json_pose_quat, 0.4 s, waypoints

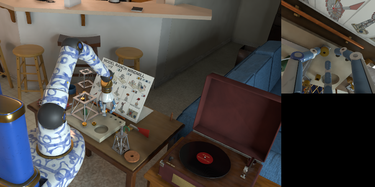R 546 11 60, 1 0 -100, -28 -96 0, 41, tips 0 -32 147, 24 14 147, -24 13 146. Base. Camera -657 -641 1009, 81 30 -51, 39 -92 8
{"arm": {"position": [0.546, 0.011, 0.060], "rotation": [0.000, 0.990, -0.142, 0.004], "gripper": 0.041, "thumb": [0.000, -0.032, 0.147], "index": [0.024, 0.014, 0.147], "middle": [-0.024, 0.013, 0.146]}, "base": [0.000, 0.000, 0.000]}

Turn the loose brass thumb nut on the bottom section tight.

{"arm": {"position": [0.578, 0.014, 0.060], "rotation": [0.002, 0.990, -0.144, 0.004], "gripper": 0.038, "thumb": [0.000, -0.024, 0.146], "middle": [-0.024, 0.014, 0.147]}, "base": [0.000, -0.001, -0.001]}
